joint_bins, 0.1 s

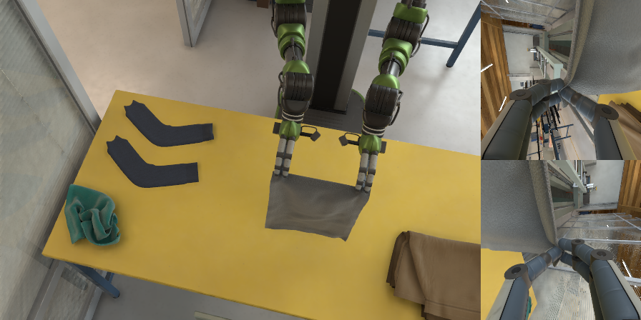R joints -13 34 77 -7 -80 12, 833 -93 1198, 95 0 -32, 32 0 95, 0, tips 0 -7 145, 12 5 146, -12 5 146. L joints -9 33 80 -5 -80 9, 832 127 1199, 95 -1 -31, -31 0 -95, 0, tips 0 8 144, 12 -4 146, -12 -5 146. Torso joints 797. Base. Camera 1405 -36 2328, -45 -14 -88, -23 97 -3

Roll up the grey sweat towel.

128 128 128 128 128 128 0 128 128 128 128 128 128 128 128 128 128 128 128 128 128 128 0 128 128 128 128 128 128 128 128 128 128 128 128 128
